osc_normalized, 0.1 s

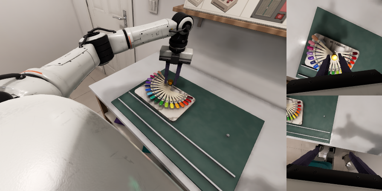R 326 -152 301, 0 0 -100, 0 -100 0, 128. L 576 291 98, 0 0 -100, 48 -88 0, 34. Base. Camera 128 55 502, 50 48 -72, 69 -73 0

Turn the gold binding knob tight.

[0.000, 0.000, 0.000, 0.000, 0.000, 0.000, -1.00, 0.000, 0.000, 0.000, 0.000, 0.000, 0.355, 0.46, 0.000, 0.000, 0.000]
